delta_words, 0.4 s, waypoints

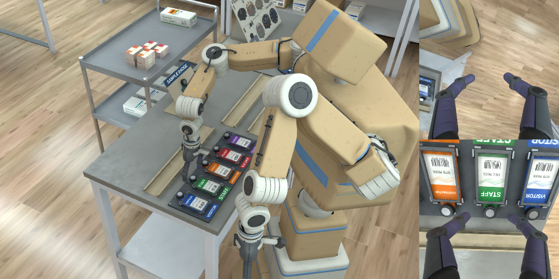R -66 1152 1118, 0 100 1, -48 1 -88, 70, tips 0 -43 146, 0 43 146. L 91 979 609, 0 100 0, -9 0 -100, 53, tips 0 35 146, 0 -35 147. Base. Camera 1204, 0 66 75, 100 0 0

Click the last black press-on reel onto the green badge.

R right 16 up 80 away 33 tipaway 0 open 1t500499500i500500500 L right 0 close 1t500500500i500499500 B500500500
